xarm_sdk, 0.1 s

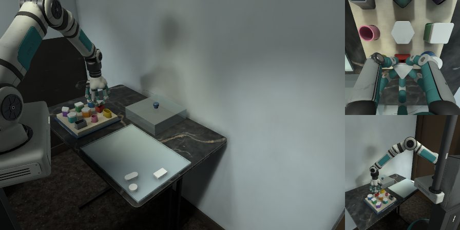R 382 534 837, 0 0 -100, 53 85 0, 38, tips 0 -28 146, 25 -9 146, 12 18 146, -19 25 146, -19 -6 146. Base. Camera 255 -662 1455, 37 77 -51, 91 -41 4
arm.set_servo_cartesian([381.7, 534.1, 837.0, -179.9, 0.2, 147.9])
arm.set_gripper_position(203)
arm.move_thumb(0.0, -28.1, 145.8)
arm.move_index(25.0, -8.5, 145.9)
arm.move_middle(12.0, 17.6, 145.9)
arm.move_ring(-18.6, 25.0, 146.0)
arm.move_little(-19.0, -5.8, 146.3)
base.move(0.0, 0.0, 0.0)

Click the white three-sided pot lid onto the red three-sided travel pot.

arm.set_servo_cartesian([381.9, 533.8, 835.8, -180.0, -0.2, 147.9])
arm.set_gripper_position(122)
arm.move_thumb(0.0, -19.6, 142.2)
arm.move_index(12.6, 0.1, 139.7)
arm.move_middle(4.9, 6.4, 139.7)
arm.move_ring(-10.1, 13.7, 140.2)
arm.move_little(-2.2, -1.7, 137.3)
